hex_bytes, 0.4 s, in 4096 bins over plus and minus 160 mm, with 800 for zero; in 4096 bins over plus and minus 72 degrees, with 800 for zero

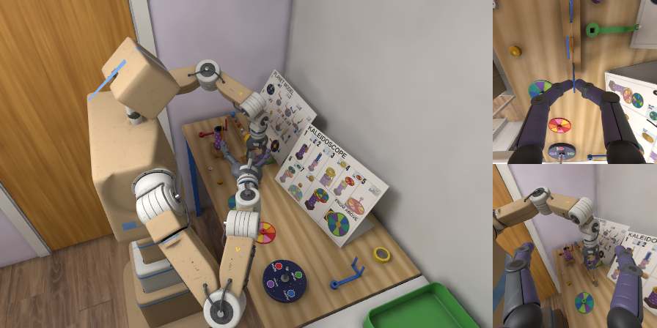R 13 695 777, -3 7 100, 98 21 1, 126, tips 0 -74 146, 0 74 147. L 61 976 1010, 0 100 0, 93 0 37, 0, tips 0 7 147, 0 -9 147. Base. Camera 1098, 1 70 71, 100 -2 0

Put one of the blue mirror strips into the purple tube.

8008008008008008000008008008008008008008078046E4800800800FFF8007787A78008CE782800800800
